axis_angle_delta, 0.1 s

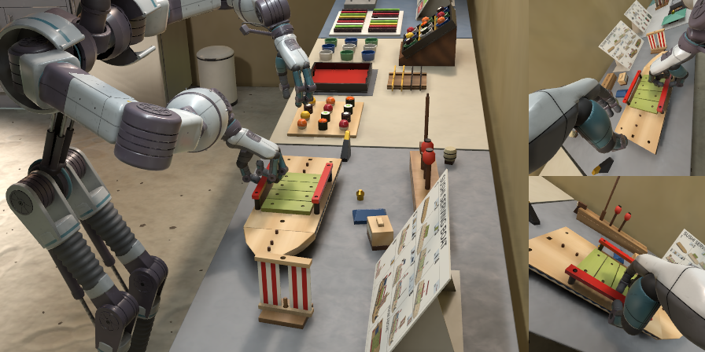R 534 13 95, 2 1 -100, 99 11 2, 7, tips 25 37 133, 27 74 135, 9 55 79. L 546 251 256, 0 -1 -100, -81 59 -1, 53, tips 21 -22 154, 33 -95 155, 9 -95 155. Base. Camera 1179 -1624 1000, -33 83 -45, 94 34 -6

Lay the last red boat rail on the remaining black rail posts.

right position: 0.0 0.0 0.1; rotation: 0.86 0.41 0.31 0.1; gripper: 1.1; thumb: 0.1 -0.4 0.0; index: 0.0 0.4 -0.1; middle: 0.0 0.0 0.0
left position: 3.8 -3.7 0.0; rotation: 0.07 -0.05 1.00 6.0; gripper: 7.3; thumb: 0.0 1.1 0.0; index: 0.0 -1.1 0.0; middle: 0.0 -1.1 0.0
